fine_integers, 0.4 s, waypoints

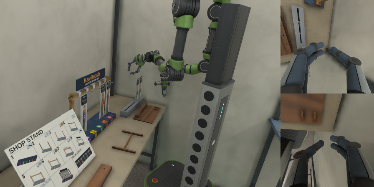R 377 -173 143, 8 -35 -93, 61 -72 33, 16, tips 0 -17 146, 12 16 147, -12 16 147. L 547 100 350, 52 22 -83, 76 33 56, 15, tips 0 17 145, 12 -16 147, -12 -16 147. Base. Camera -550 1321 794, 58 -73 -36, -75 -65 10
37662,-17312,14346,26174,9150,-542,1552,0,-1699,14567,1151,1567,14685,-1152,1560,14705,54709,9975,35024,14979,22751,6966,1549,0,1679,14528,1152,-1581,14672,-1151,-1579,14671,0,0,0

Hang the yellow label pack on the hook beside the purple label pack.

37730,-17392,14304,26192,9156,-542,1594,0,-1759,14566,1152,1513,14692,-1152,1572,14701,57539,-2217,31805,17689,25423,1051,1606,0,1706,14525,1151,-1645,14671,-1152,-1644,14670,-2,-7,-2
